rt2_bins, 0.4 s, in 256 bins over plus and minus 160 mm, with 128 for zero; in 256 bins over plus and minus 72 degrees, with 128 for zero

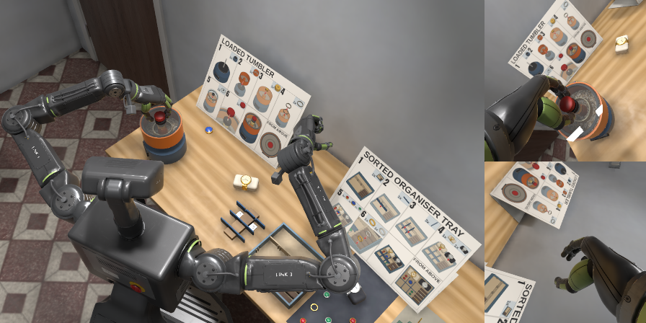R 499 -329 358, 64 -54 -54, 64 77 0, 46, tips 15 16 124, 24 77 125, 6 77 126, -10 40 66, -21 39 60. L 476 227 188, 3 -1 -100, -78 63 -4, 37, tips 16 -23 124, 25 -73 126, 6 -75 126, -9 -42 56, -22 -41 51. Base. Camera -410 -533 1522, 51 26 -82, 44 -90 -1

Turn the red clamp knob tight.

0 128 128 128 128 128 128 134 128 128 128 128 128 128 128 128 128 128 128 128 128 128 128 130 126 128 127 128 200 157 128 128 128 128 127 127 128 130 127 127 129 130 128 129 130 128 128 128
